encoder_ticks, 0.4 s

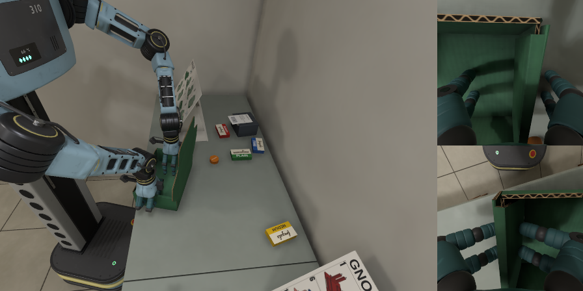R joints 69 16 -125 78 75 -44 -17, 396 -70 824, -1 7 -100, -2 100 7, 21, tips 19 -19 108, 19 18 108, -19 18 108, -19 -19 108. L joints 62 27 -115 79 66 -52 -21, 406 141 817, -1 2 -100, -4 100 2, 100, tips 19 58 131, 19 -58 131, -19 -58 131, -19 58 131. Torso joints 880. Base. Camera 662 -506 1524, -7 75 -66, 98 17 8
2832,2229,622,2938,2902,1551,1854,21,19,-19,108,19,18,108,-19,18,108,-19,-19,108,2753,2350,744,2946,2803,1452,1807,100,19,58,131,19,-58,131,-19,-58,131,-19,58,131,880,0,0,2048

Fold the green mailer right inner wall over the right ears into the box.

2816,2202,639,2902,2893,1494,1855,10,19,-14,106,19,12,105,-19,11,106,-19,-11,105,2747,2330,740,2921,2805,1438,1808,101,19,59,131,19,-59,132,-19,-56,132,-19,58,131,880,0,0,2048
